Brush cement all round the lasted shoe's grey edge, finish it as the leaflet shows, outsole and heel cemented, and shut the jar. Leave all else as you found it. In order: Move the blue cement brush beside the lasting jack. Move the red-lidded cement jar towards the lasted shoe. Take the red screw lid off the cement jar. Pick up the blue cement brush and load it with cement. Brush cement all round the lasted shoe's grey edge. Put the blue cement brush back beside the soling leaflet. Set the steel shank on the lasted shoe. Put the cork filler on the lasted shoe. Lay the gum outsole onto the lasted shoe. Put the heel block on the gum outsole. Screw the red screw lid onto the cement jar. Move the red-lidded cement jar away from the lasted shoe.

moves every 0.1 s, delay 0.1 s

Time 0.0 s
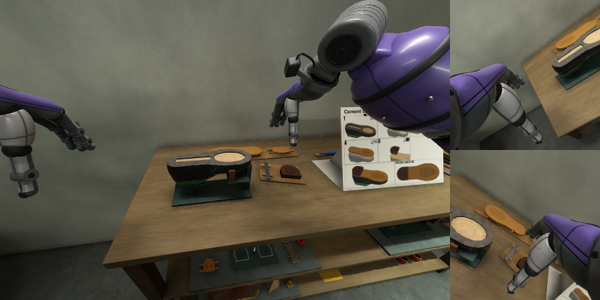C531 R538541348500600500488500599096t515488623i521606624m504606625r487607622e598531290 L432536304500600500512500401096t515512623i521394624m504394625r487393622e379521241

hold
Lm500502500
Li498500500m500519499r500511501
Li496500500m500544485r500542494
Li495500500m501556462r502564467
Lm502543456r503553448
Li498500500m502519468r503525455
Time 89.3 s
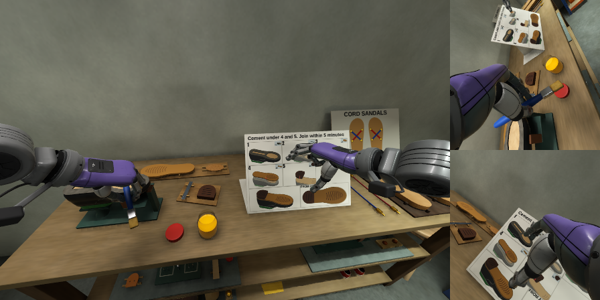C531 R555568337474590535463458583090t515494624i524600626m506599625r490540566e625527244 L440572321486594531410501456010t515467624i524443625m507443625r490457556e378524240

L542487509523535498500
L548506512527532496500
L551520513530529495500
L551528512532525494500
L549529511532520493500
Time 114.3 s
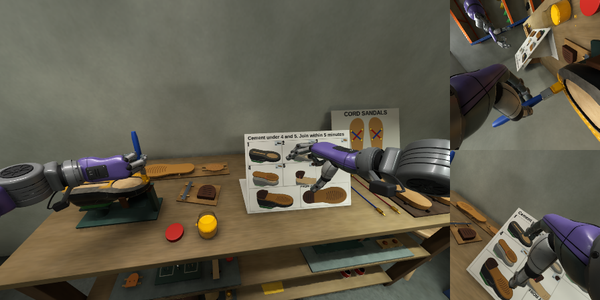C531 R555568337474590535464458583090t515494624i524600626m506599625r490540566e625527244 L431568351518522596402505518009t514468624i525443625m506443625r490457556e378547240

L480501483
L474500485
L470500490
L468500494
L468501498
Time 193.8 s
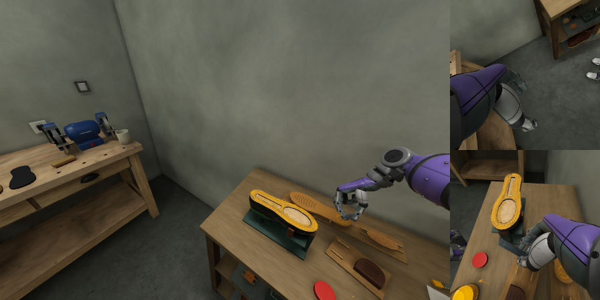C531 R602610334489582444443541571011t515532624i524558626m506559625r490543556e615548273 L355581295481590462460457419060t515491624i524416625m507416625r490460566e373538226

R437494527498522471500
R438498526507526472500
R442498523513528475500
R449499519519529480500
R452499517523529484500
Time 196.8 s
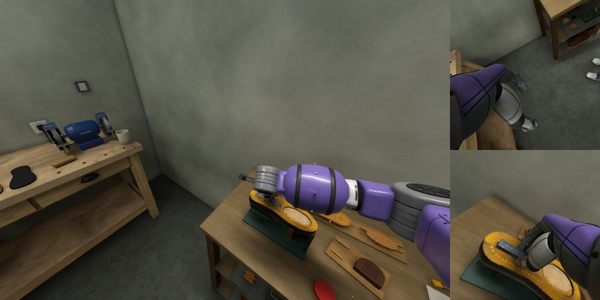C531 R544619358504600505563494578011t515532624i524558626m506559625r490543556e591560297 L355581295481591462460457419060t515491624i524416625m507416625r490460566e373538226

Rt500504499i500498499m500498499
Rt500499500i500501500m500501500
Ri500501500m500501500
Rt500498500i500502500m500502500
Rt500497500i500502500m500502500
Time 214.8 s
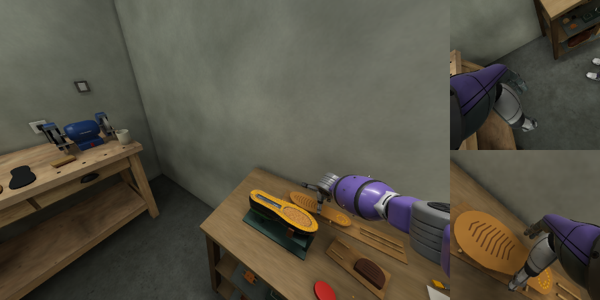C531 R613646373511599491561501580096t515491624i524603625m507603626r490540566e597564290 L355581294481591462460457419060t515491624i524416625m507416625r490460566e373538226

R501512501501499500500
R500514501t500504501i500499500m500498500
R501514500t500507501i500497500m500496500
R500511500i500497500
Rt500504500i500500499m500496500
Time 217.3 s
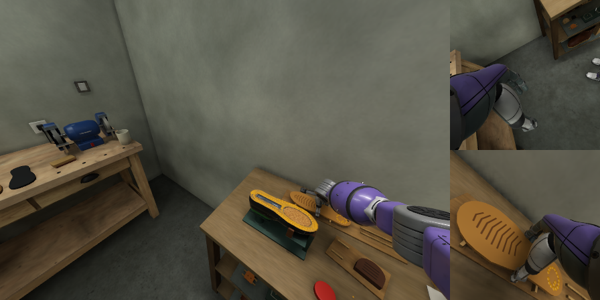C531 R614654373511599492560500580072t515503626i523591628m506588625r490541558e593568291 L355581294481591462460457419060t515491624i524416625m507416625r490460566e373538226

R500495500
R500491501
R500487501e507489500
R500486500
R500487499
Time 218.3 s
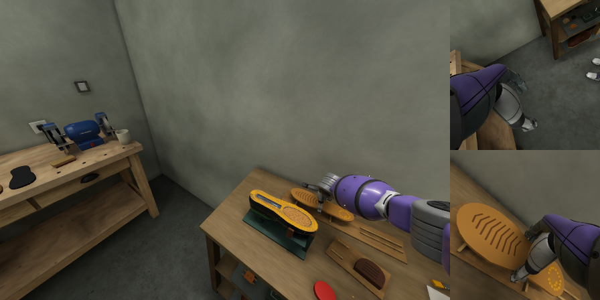C531 R614646373511599492560500580072t515502626i523591628m506587625r490542556e597563290 L355581295481591462460457419060t515491624i524416625m507416625r490460566e373538226

hold
R499498500
R499493500500498500500
R499485500500494500500
R498473499500488500500
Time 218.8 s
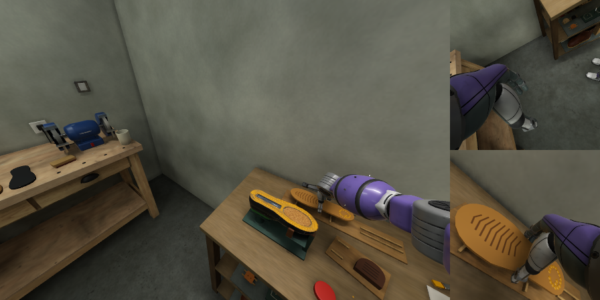C531 R613645373511599492559500581072t514502626i524591628m507587625r490543555e598563290 L355581295481590462460457419060t515491624i524416625m507416625r490460566e373538226

R496463498500481501500
R495455498501474501500t502537498i499488501
R494454498501470501500
R493456497500467501500
R491461497500466502500
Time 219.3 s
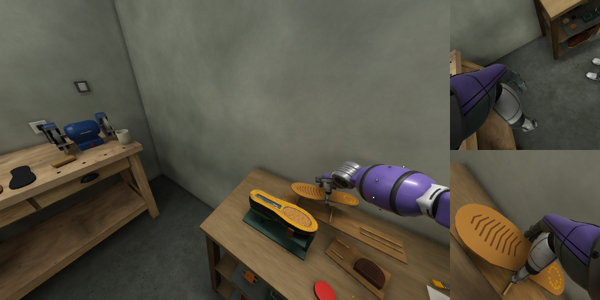C531 R611627372513599497527499596072t514502626i523591628m507587625r490543555e610552281 L355581295481591462460458419060t515491624i524416625m507416625r490460566e373538226

R488467497500465502500
R485470496500464502500
R481475495500462502500
R479479494500462503500t503536498
R476482494499461503500
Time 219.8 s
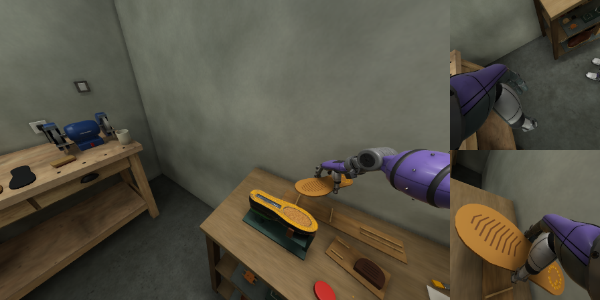C531 R605610370511599505464499593072t514502626i523591628m507587625r490543555e615546274 L355581295481591462460457419060t515491624i524416625m507416625r490460566e373538226

R474484493499461502500e492500514
R472486492499461502500e489499517
R471488490499461501500
R469490488499461501500
R467493487499461501500
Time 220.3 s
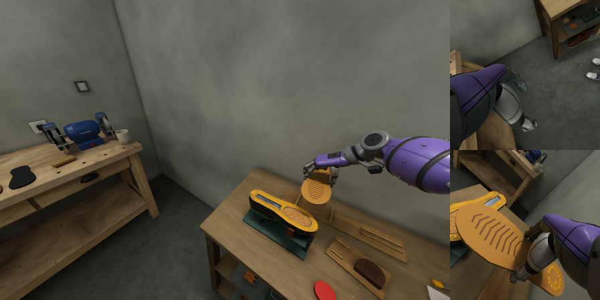C531 R592602366503600509413499549072t516502626i523591628m507587625r490543555e611546281 L355581294481591462460457419060t515491624i524416625m507416625r490460566e373538226

R467494486499461501500
R466495486499461501500
R466497487499462500500
R465499487499461500500e475499524
R466501487499462500500e475498523
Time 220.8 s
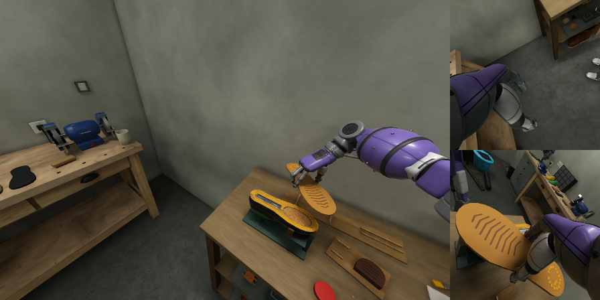C531 R575599359497600508402498482072t516502626i523591628m507587625r490543555e602548291 L355581295481590462460457419060t515491624i524416625m507416625r490460566e373538226

R467503488499464500500
R467509488499467500500
R466514488499469500500t500536498m499477496
R473518490499477500500
R480519494500484500500
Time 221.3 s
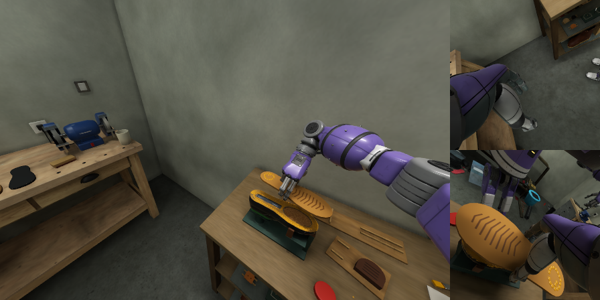C531 R557603353493600504431498427072t516502626i523591628m506587625r490543555e589549301 L355581294481590462460457419060t515491624i524416625m507416625r490460566e373538226

R489516497500492500500
R496510498
R500505499
hold
hold
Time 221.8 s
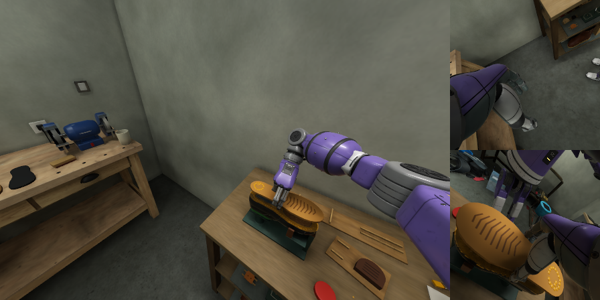C531 R552610351492600503443498418072t515502626i523591628m506587626r490543555e585552303 L355581294481591462460457419060t515491624i524416625m507416625r490460566e373538226

hold
R501503500
R501508501
R501514501500499501500
R500517500
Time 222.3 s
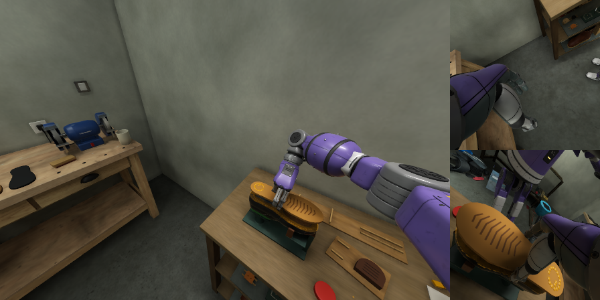C531 R552612351492600503443498418072t515502626i523591628m506587626r490543555e584553303 L355581294481591462460457419060t515491624i524416625m507416625r490460566e373538226

R500514500
R500509500t499535498
R500505500
R500502500
hold
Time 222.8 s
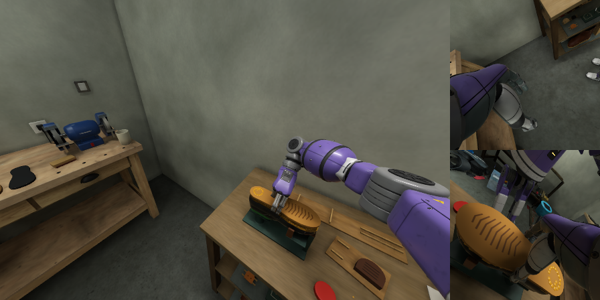C531 R552618351491600503443497418072t514502626i523591628m506587626r490543555e582556304 L355581294481591462460457419060t515491624i524416625m507416625r490460566e373538226

hold
R500499499502500500500
R499500497503501499500
R499501496503502499500e512496494
R499501497503502500500
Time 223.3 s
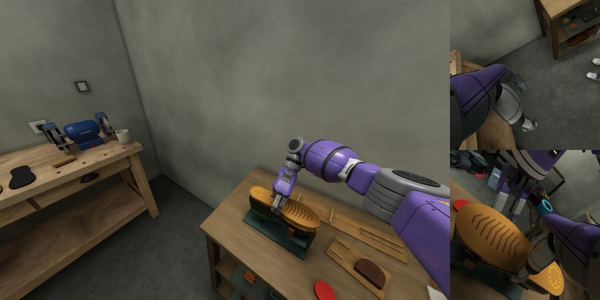C531 R552618351492600505443500418072t514502626i523591628m506587626r490543555e584556302 L355581294481591462460457419060t515491624i524416625m507416625r490460566e374538226

R500499498502501500500
R500500499
hold
hold
hold
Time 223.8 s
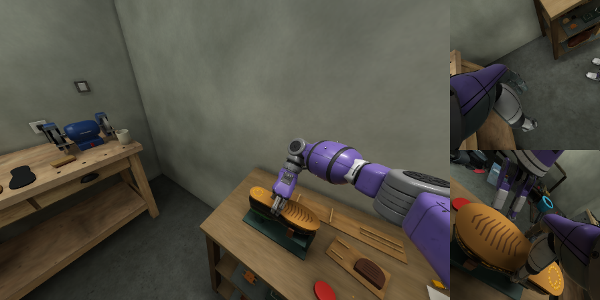C531 R552619350493599508442502419072t514502626i523591628m506587626r490543555e587555301 L355581295481590462460457419060t515491624i524416625m507416625r490460566e373538226

R500501501499500501500
R500502502497500501500
R500504501
R500505501t502535498
R500506500
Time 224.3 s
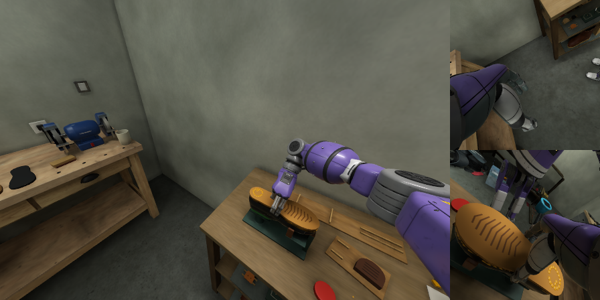C531 R552619350491599505442499419072t514502626i523591628m506587626r490543555e585556302 L355581294481590462460457419060t515491624i524416625m507416625r490460566e373538226

R500505500
R500505500
R500505500
R500507500
R500499500
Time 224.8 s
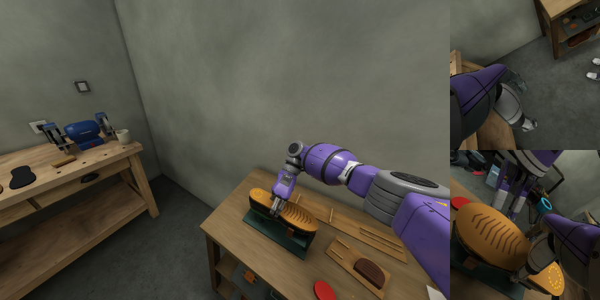C531 R552621351491599506442500419072t515502626i523591628m506587625r490543555e584557303 L355581295481591462460458419060t515491624i524416625m507416625r490460566e374538226

R500499500
hold
hold
hold
hold
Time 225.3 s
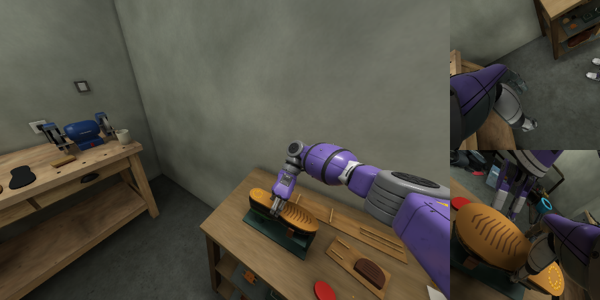C531 R552621351491599506442500419072t515502626i523591628m506587626r490543555e584557302 L355581294481590462460457419060t515491624i524416625m507416625r490460566e373538226

R500501500
R500502500
hold
R500503500t501526500i499491501m500482498
R500501500t500509501i500497501m500494500
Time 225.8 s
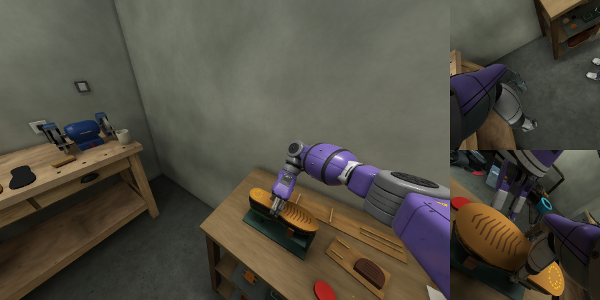C531 R552621351491599506442500419072t515502626i523591628m506587625r490543555e584557303 L355581295481591462460458419060t515491624i524416625m507416625r490460566e374538226

R500500500t500499500i500501500m500501500
Rt500499500i500501500m500501500
Rt500499500i500501500m500501500
Ri500501500m500502500
Rt500499500
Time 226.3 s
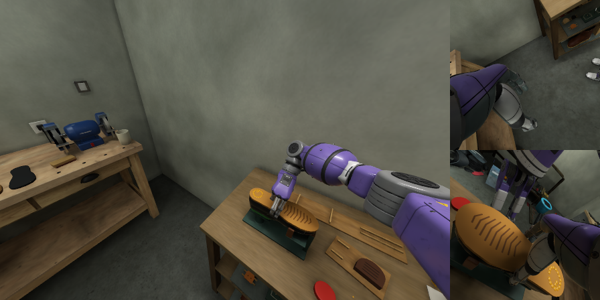C531 R552621351491599505442499419079t515498626i523594628m506590626r490543555e584557302 L355581295481591462460457419060t515491624i524416625m507416625r490460566e374538226

Rm500502500
Rt500501500m500501500
R500500500 L501500501t500502500i500497500m499497500
R500498500i500499500 L507499504501501499500t500508500i500492500m499492500
R500496500 L514498509501502499500t500513500i500487500m500486500
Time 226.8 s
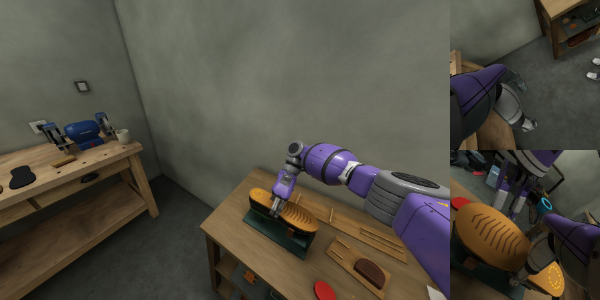C531 R552621351492599506442500419081t515497625i523595627m506592626r490543555e584557302 L355581295481591462460457419061t515491624i524415625m507415625r490460566e374538226

R501489500i500499500 L524497516502504498500t500513500i500488500m500488500
R501482500500501500500 L534496522503505497500
R500477501500504500500 L543495527504506495500t500503500
R499477501498509501500i501505499m500501500r500499502 L549494530504507495500
R498479502497518501500t500498500i501509498m500507500r500499505 L554494534505508495500
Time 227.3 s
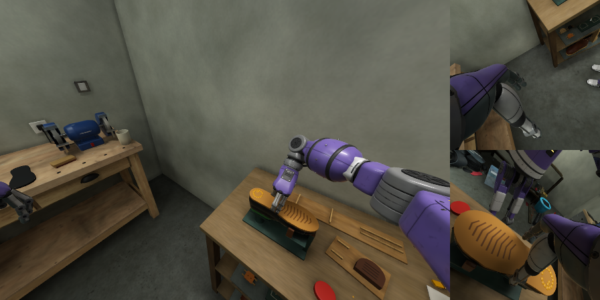C531 R552614351492599506440500420078t515498625i523590628m506592626r490543555e587554302 L369579304483593467452463420090t515506625i524401625m506401625r490460566e374543232

R497481503496528502500t500497500i501509498m500509500r500499505 L557494536506509494500
R495486503494536502500t500496499r500499505e524496484 L558498536506509494500
R495490503493542503500r500499505e527496480 L557502535506509494500
R495492503493543503500i500502499r500499505 L554508534506509495500
R495492503494540503500r500499504 L548512531506508495500
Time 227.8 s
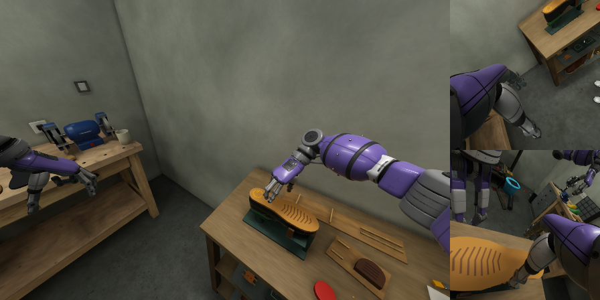C531 R550606352491600502408493462090t515494625i524599626m506601626r490541562e597552295 L398578322488597479437476426090t515506625i524401625m506401625r490460566e380554250

R495493503494541503500t500499500 L548518530506508495500
R495492503493544503500 L548521531506508495500
R495492503493545503500e522488476 L550522532507508495500
R495493503494545503500 L551522532507509495500
R495492503494542503500 L546520528507508495500
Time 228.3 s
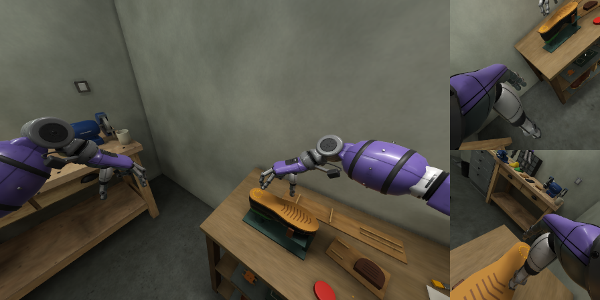C531 R547602353487599498408489537091t515493625i523596627m506601626r490540566e609549283 L424587340494599490425489434090t515506625i524401625m506401625r490460566e390563265

R495493502494539502500 L537517523506506496500
R494493502494538502500 L526513517504505497500
R494493502494538502500 L517508511503503498500
R495493503495536502500 L510504507502502499500
R496493503496534502500
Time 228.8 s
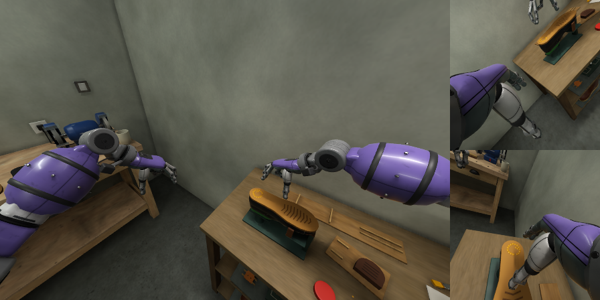C531 R544598355482598498455494589090t515493625i523596627m506601626r490540566e613544278 L442595351500600499418499442090t515506625i524401625m506401625r490460566e400569273

R496494503496530502500
R497496502497523501500
R498497501498514501500
hold
R500500500499502500500
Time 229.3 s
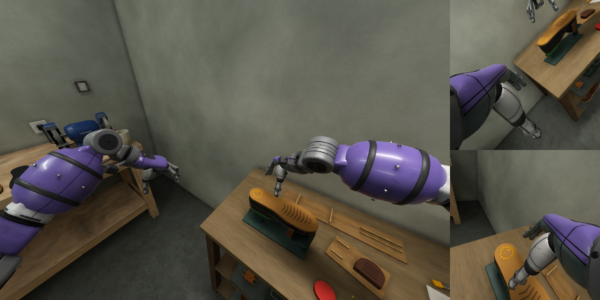C531 R543595356479598501501499600090t515493625i523596627m506601626r490540566e611545282 L443595352500600500418500443090t515506625i524401625m506401625r490460566e401570274

hold
hold
B500500499
B499499494
B498497486
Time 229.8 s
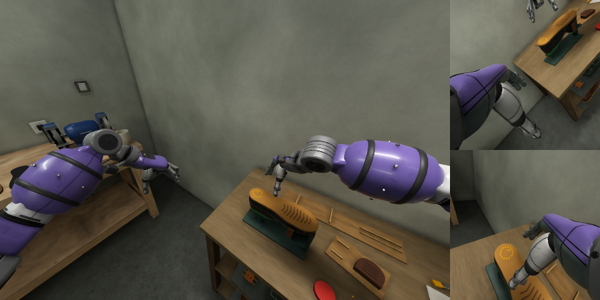C531 R543595356479598501502500600090t515493625i523596627m506601626r490540566e610545282 L443595352500600500418500443090t515506625i524401625m506401625r490460566e401570274

B497495476
B495494467
B494492458
B493491450
B492490443
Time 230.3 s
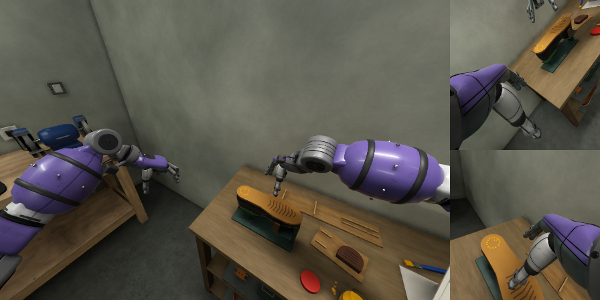C531 R543595356479598501502500600090t515493625i523596627m506601626r490540566e611545282 L443595352500600500418500443090t515506625i524401625m506401625r490460566e401570274

L501500500 B491489436
B490487430
B489486426
B488486422
B488486419
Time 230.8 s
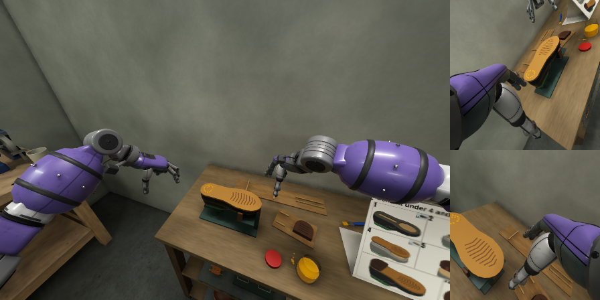C531 R543595356479598501502500600090t515493625i523596627m506601626r490540566e610545282 L443595352500600500418500443090t515506625i524401625m506401625r490460566e401570274

B487485415
B487485416
B488485417
B488485415
B488485418
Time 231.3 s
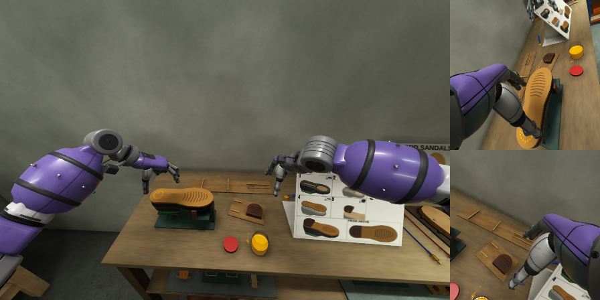C531 R543595356479598501502500600091t515493625i523596627m506601626r490540566e610545282 L443595352500600500418500443090t515506625i524401625m506401625r490460566e401570274

B488486423
B489487428
B490488431
B491488436
B492490445
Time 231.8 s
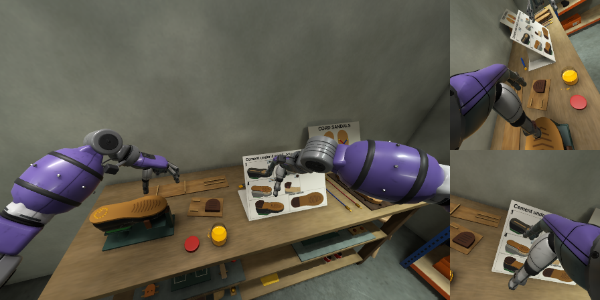C531 R543595356479598501502500600091t515493625i523596627m506601626r490540566e610545282 L443595352500600500418500443090t515506625i524401625m506401625r490460566e401570274

B493491453
B494493459
B496494469
B497496478
B499498487
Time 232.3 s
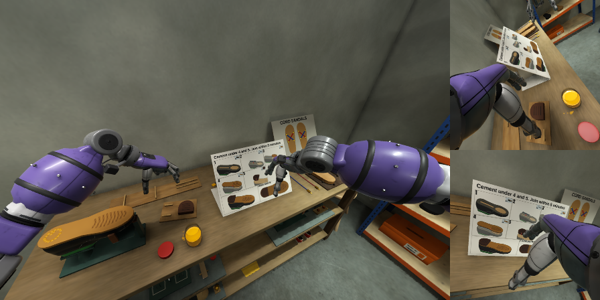C531 R542595356479598501502500600091t515493625i523596627m506601626r490540566e610545282 L443595352500600500418500443090t515506625i524401625m506401625r490460566e401570274

hold
hold
hold
hold
hold
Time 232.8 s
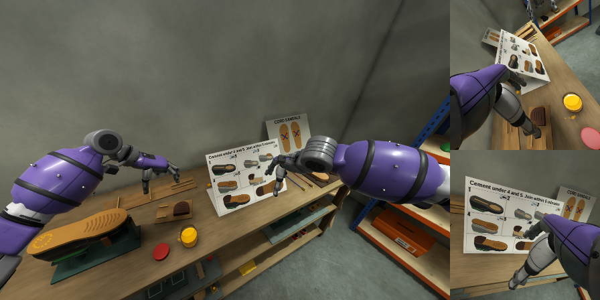C531 R543595356479598501502500600091t515493625i523597627m506601626r490540566e611545282 L443595352500600500418500443090t515506625i524401625m506401625r490460566e401570274

R500503500 L500503500
R500511500499500500500e500517502 L500512500499500500500e500512502
R500522499498500500500e501533503 L500522500498500500500e499525504
R500530499e502543504 L500530499498500500500e497534505
R500528500500500500500e502542503 L500527500e495534504
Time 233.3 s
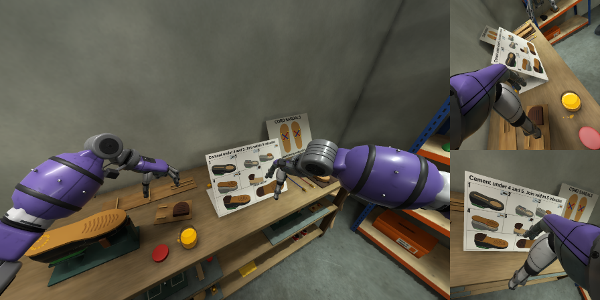C531 R543598353479598498502502600091t515493625i523597627m506601626r490540566e611549280 L444598349500600498418499443090t515506625i524401625m506401625r490460566e402572272

R500524500e502538503 L500524500500500500500e495532504
R500522500e502536503 L500521500e496530505
R500518501e501533502 L500518500501500500500e496527504
R500519500e500532502 L500518500e496526503
R500515500501500500500e500530502 L499515500e496524504
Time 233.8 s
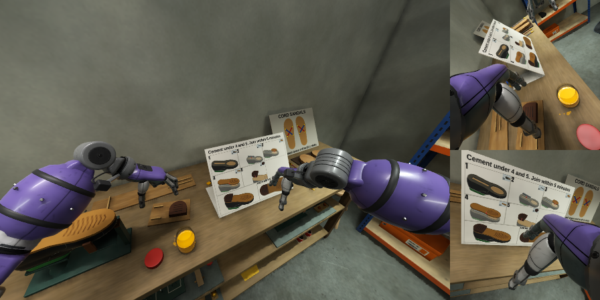C531 R544598343479598498502502600091t515493625i523597627m506601626r490540566e613556272 L445598339500600498418499443090t515506625i524401625m506401625r490460566e400575264

R500517500e500533501 L500516500501500500500e497525505
R500513501501500500500e499533502 L500513501e497523505
R500507501501500500500e498528502 L500506501501500500500e498516505
R500501501501500500500e498517501 L500500501
R500498500
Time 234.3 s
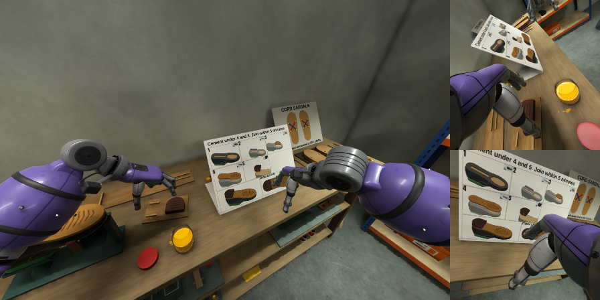C531 R545592338479598500502501600091t515493625i523597627m506601626r490540566e613560267 L445593334500600499418500443090t515506625i524401625m506401625r490460566e399575261

L500501500500500500500
hold
hold
L501505504500503500500
L502511510500506500500
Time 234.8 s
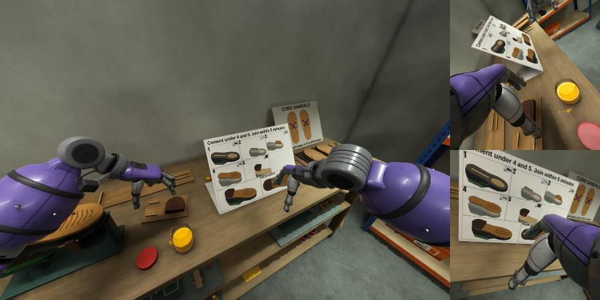C531 R545591338479598500502500600091t515493625i523597627m506601626r490540566e613560267 L445591334500600500418500443090t515506625i524401625m506401625r490460566e399575262

L503521521500513500500
L504529530500518500500
L505535534500520500500
L505537533500520500500
L504537527501516500500
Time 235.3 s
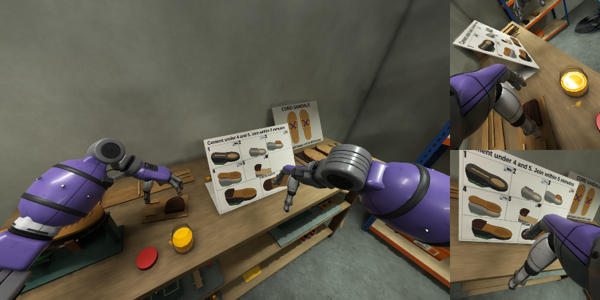C531 R545591338479598500503500600091t515493625i523597627m506601626r490540566e613560267 L447603346500600499407500464090t515506625i524401625m506401625r490460566e408574272

L503534519501512500500
L501526510501506501500
L500516503
L500508500
hold
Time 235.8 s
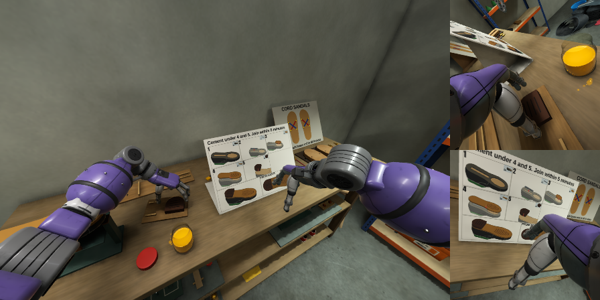C531 R545591338479598500502500600091t515493625i523597627m506601626r490540566e613560267 L448618354500600500402500482090t515506625i524401625m506401625r490460566e420571281

hold
hold
L499503501
L499507502
L500512502
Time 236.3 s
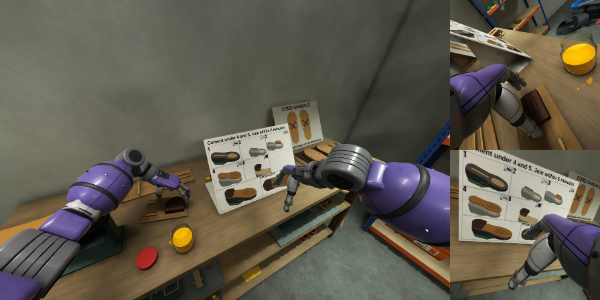C531 R545591338479598500502500600091t515493625i523597627m506601626r490540566e613560267 L448619354500600500402500482090t515506625i524401625m506401625r490460566e420572281

L500515501t500498500i500502500m500503500
L499514500t500496500i500505500m500505500
L499510500m500505500
L500506500t500497500i500504500m500505500
Lt500497500i500504500m500505500
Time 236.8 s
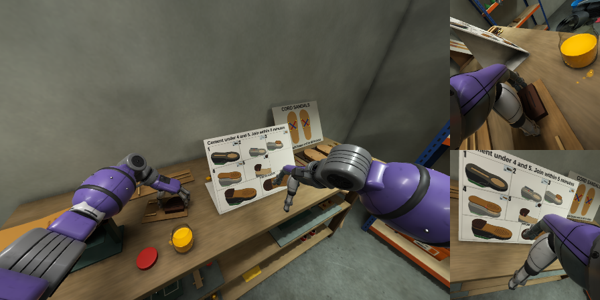C531 R545591338479598500502500600091t515493625i523597627m506601626r490540566e613560267 L448625355500600500402500482082t515502625i524405626m506405625r490460566e422572282

Lt500497500i500504500m500505500
Lt500497500i500504500m501500500
Lt500497500i500504500m500499500
Lt500497500i500505500m500498500
Lt500497500i500499500
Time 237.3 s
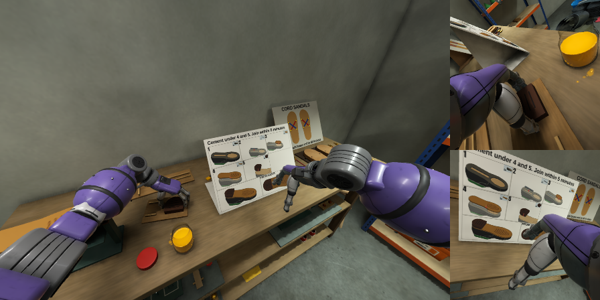C531 R545591338479598500502500600091t515493625i524598627m506601626r490540566e613560267 L448625355500600500402500482074t515498625i524410625m507409625r490460566e422573282

Ri500503499 Lt500498500i500501500m500502500
Lt500490500i499505500m500506499r500500498
Lt501482500i499511500m500510499r500500497
Lt501479499i499512500m500510499
Lt501478498i499513499m500511499r500500497
